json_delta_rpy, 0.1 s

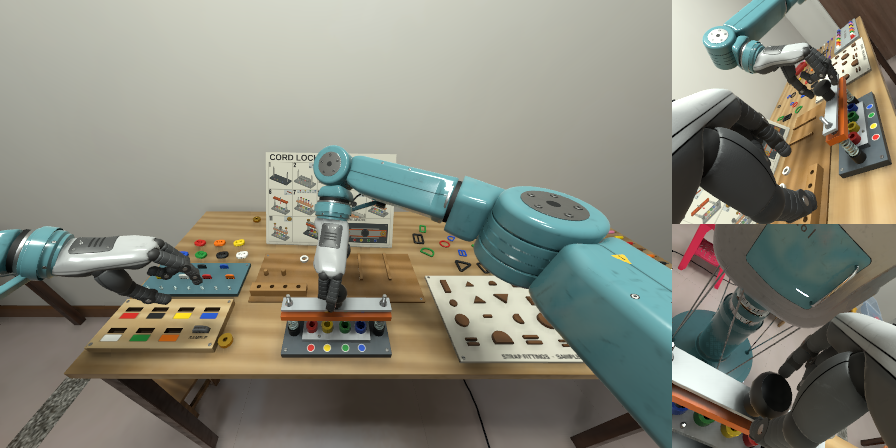R 465 3 153, -1 1 -100, -98 19 1, 30, tips 15 15 124, 15 78 125, 7 43 74. L 435 255 202, 15 -34 -93, -39 84 -37, 25, tips 15 -19 125, 16 -74 126, 6 -44 74. Base. Head 0 35. Camera 199 1 497, 81 0 -58, 0 -100 0

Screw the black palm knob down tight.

{"right": {"grip": 0.31}}
